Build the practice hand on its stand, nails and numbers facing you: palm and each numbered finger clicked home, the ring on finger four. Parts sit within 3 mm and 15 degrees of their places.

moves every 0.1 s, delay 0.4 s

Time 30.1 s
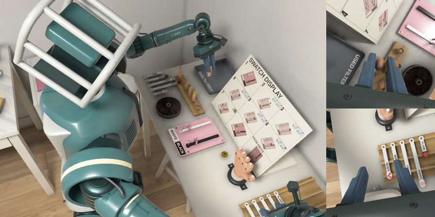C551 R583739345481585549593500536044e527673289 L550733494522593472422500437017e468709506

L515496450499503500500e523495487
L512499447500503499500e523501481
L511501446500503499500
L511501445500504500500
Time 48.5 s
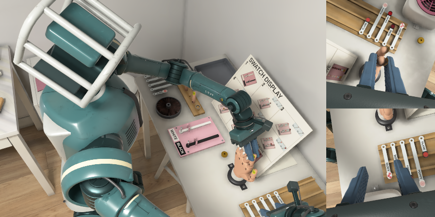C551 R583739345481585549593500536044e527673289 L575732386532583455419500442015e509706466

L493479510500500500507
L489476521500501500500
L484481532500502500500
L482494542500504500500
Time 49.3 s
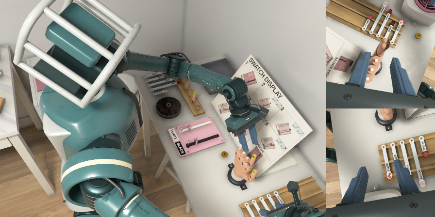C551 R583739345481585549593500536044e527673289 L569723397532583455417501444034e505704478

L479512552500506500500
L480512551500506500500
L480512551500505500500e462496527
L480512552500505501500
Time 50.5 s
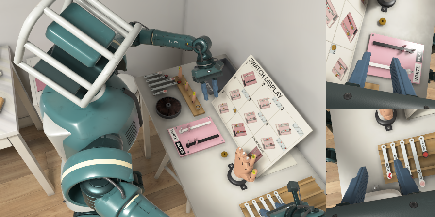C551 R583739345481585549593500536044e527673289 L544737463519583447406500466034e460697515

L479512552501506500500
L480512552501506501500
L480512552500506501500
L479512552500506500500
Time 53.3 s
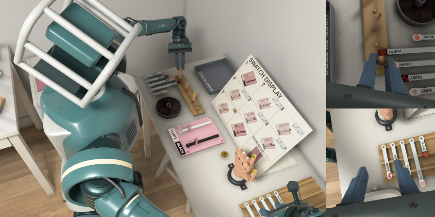C551 R583739345481585549593500536044e527673289 L518763528505583444400500490015e457697516

L517474459499501500500
L518477455
L520479453
L520480453499501499500
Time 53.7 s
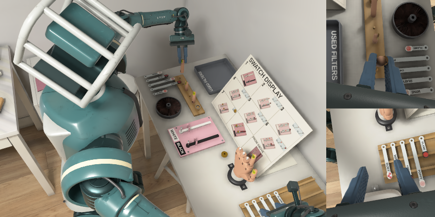C551 R583739345481585549593500536044e527673289 L522747520505583444400500491015e451689519

L519482452
L519484453
L520485452
L520486452499501500500
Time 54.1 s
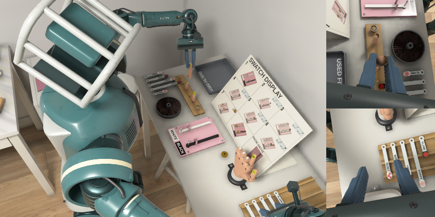C551 R583739345481585549593500536044e527673289 L528739503505583444400500492015e452688519

L520488451
L520489451
L520489451
L521489451500501500500
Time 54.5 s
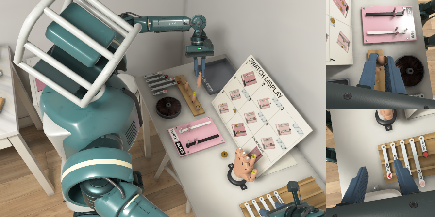C551 R583739345481585549593500536044e527673289 L538731480504583444400500493015e461693517

L521490450
L520490451
L520490450499501500500
L520490451
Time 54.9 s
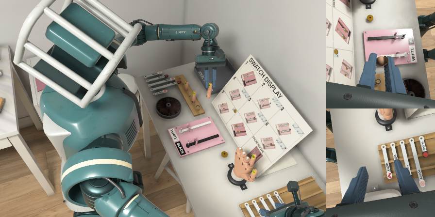C551 R583739345481585549593500536044e527673289 L546726459504583444400500494015e474698510

L520490451
L520490451
L520490451500501499500
L520490451
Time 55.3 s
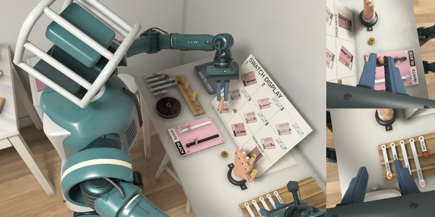C551 R583739345481585549593500536044e527673289 L555722438502582443400500495015e489700500

L520490451
L520491452
L517496456
L514502463500501500500
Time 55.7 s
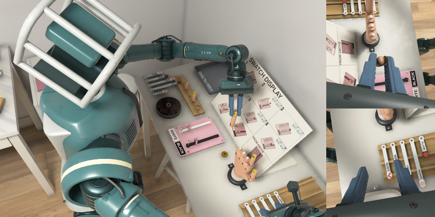C551 R583739345481585549593500536044e527673289 L563718417502583444400500496015e503698487

L510512472
L506519480
L503520488
L501516494
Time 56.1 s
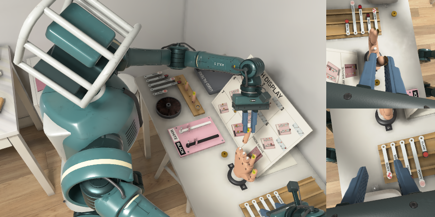C551 R583739345481585549593500536044e527673289 L571716398501583444400500497015e513695472

L500510498
hold
hold
hold
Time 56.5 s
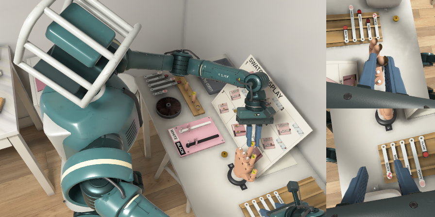C551 R583739345481585549593500536044e527673289 L572723392501582443400500497015e514696467

hold
L500500500
hold
L500502500
L500504500
L500506500
L500506500
L500506500
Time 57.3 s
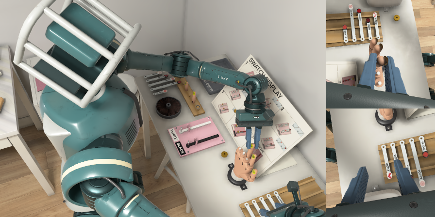C551 R583739345481585549593500536044e527673289 L572725392501582443400500497015e513697467

L500506500
L500506500
L500505500
L500508500
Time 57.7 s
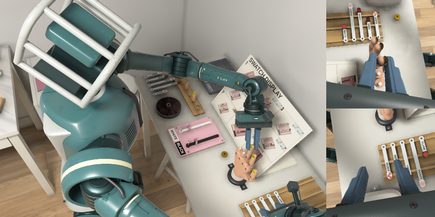C551 R583739345481585549593500536044e527673289 L572727392502582443400500497015e513698467

L500510500
L500512500
L500514500
L500517500
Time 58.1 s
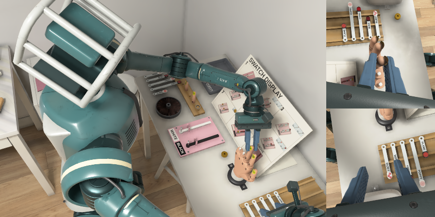C551 R583739345481585549593500536044e527673289 L572728392502582443400500497015e512699467

L501501500
hold
hold
hold
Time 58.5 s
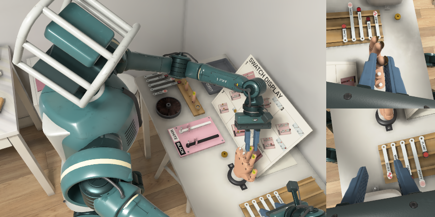C551 R582739345481585549593500536044e527673289 L572728392502582442400500497015e512699467

hold
hold
L500499501
L500497501
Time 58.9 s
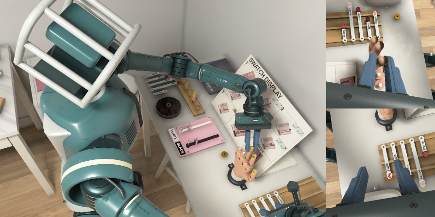C551 R583739345481585549593500536044e527673289 L572728392501582443400500497015e512699467

L500496501
hold
hold
L500500500500500500500
hold
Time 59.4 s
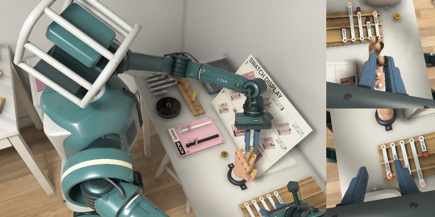C551 R583739345481585549593500536044e527673289 L572728392501582443400500497015e512699467

hold
hold
L499500500500500500513
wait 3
L500496503
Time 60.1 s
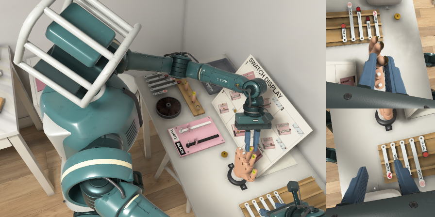C551 R583739345481585549593500536044e527673289 L572728392501582443400500497016e512699467

L500486508
L499478516500499500505
L495479525500498500500
L489489534500496500500
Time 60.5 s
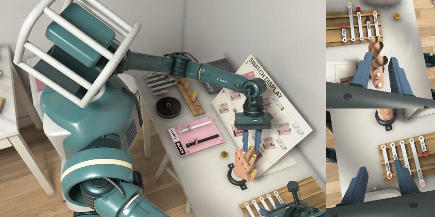C551 R583739345481585549593500536044e527673289 L572728392501582443400500497028e512699467

L484503541500494500500
L481514545500493500500
L480518545501493500500
L480518546501493501500
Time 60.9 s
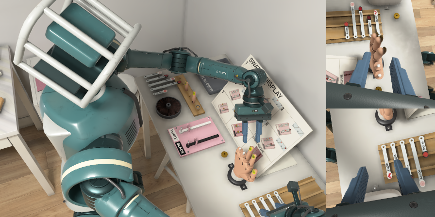C551 R583739345481585549593500536044e527673289 L571721398502582443400500496033e512696472

L480518546500492501500
L480519546500492500500
L480519546500493500500
L480518546500493500500
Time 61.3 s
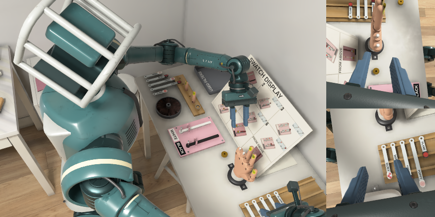C551 R583739345481585549593500536044e527673289 L564725417509583444401501486033e500701489

L480518546500492500500
L480518546501492501500
L480518547501493501500
L480518546500493500500
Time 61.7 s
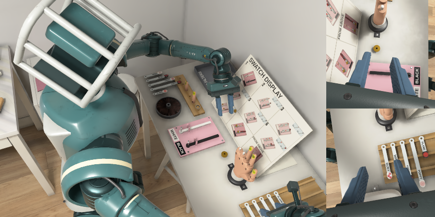C551 R583739345481585549593500536044e527673289 L554734439515583446404500473033e479702506

L479519547500492500500
L480518546501492500500
L480518547501492500500
L482519544501493500500
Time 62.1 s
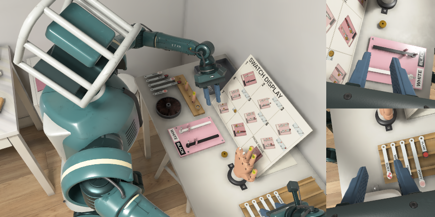C551 R583739345481585549593500536044e527673289 L546741458521583449407500463033e462698514

L484522538501494500500
L488525529500495500500
L493529517
L497530508500498500500
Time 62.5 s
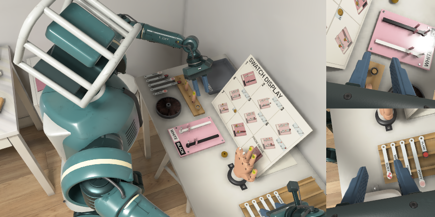C551 R583739345481585549593500536044e527673289 L538748475526583451412500453033e451692518

L499526502
L500518500
L500508499
L500502499
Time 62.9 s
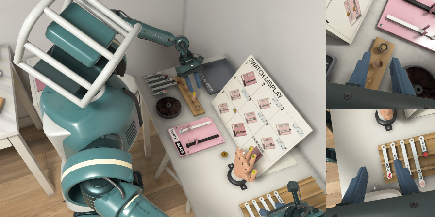C551 R583739345481585549593500536044e527673289 L533760488530583453415500447033e446690519

hold
L500500500
hold
hold
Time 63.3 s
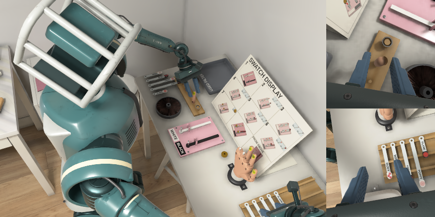C551 R583739345481585549593500536044e527673289 L533767488530583453416500446033e446693518

L501500500500500500492
L501500500500500500467
hold
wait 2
L500499500
